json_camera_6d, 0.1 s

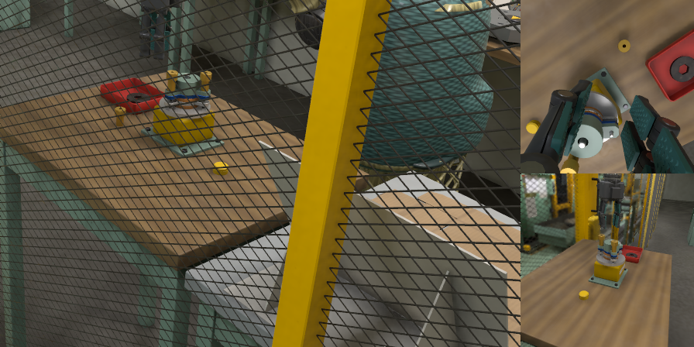R -225 -272 1596, -12 88 46, 9 -45 89, 44. Camera 726, 12 -88 -46
{"arm": {"position": [-0.225, -0.272, 1.596], "rotation": [-0.989, -0.145, 0.029, 0.092, -0.450, 0.888], "gripper": 0.044}}

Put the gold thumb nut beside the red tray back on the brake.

{"arm": {"position": [-0.268, -0.259, 1.616], "rotation": [-0.935, 0.060, -0.348, -0.335, -0.468, 0.818], "gripper": 0.044}}
